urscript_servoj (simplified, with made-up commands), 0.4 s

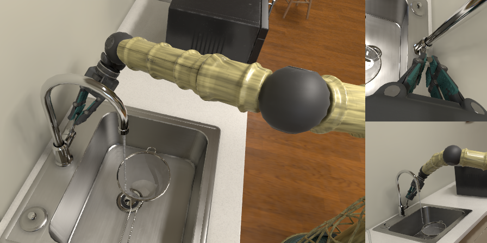R joints 108 16 -66 74 -75 71 -130, 787 -830 1037, 63 6 -77, 46 -84 31, 11. Torso joints 688. Camera 941 -231 1719, -45 -48 -75, -82 56 13
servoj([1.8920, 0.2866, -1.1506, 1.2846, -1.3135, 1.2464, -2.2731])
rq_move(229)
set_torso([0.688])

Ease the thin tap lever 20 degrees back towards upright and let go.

servoj([1.8916, 0.2864, -1.1493, 1.2856, -1.3080, 1.2411, -2.2758])
rq_move(255)
